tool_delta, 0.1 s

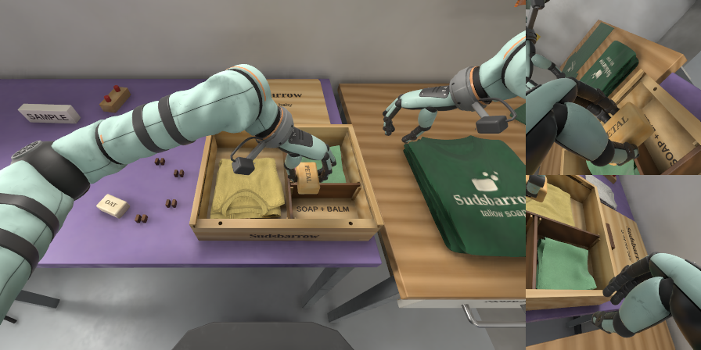R 267 335 345, 0 100 0, -73 0 69, 20, tips 13 23 104, 18 56 105, 3 56 105. L 84 363 261, 13 99 -1, -99 13 -1, 33, tips 13 -15 105, 18 -60 105, 3 -61 105. Base. Head 0 45. Camera 514, 0 81 59, 100 0 0

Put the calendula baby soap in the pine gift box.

R487483495500500507499t500500500i500501500m500500500 L503470520501499501485t501482496i499511497m500506498 B500500500 E500500
